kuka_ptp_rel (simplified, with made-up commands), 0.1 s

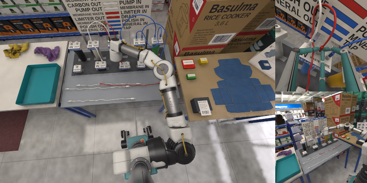R joints 114 3 -115 57 -128 48 -8, 935 48 995, 91 -2 -42, -2 -100 -1, 6, tips 0 -12 198, 7 6 197, 0 7 196. Torso joints 242. Base. Camera 152 -12 1739, 36 -6 -93, -16 -99 0

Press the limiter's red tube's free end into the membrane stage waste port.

PTP_REL {A1 0.06, A2 0.02, A3 0.04, A4 0.09, A5 -0.01, A6 0.08, A7 0.02}
GRIP(54.3)
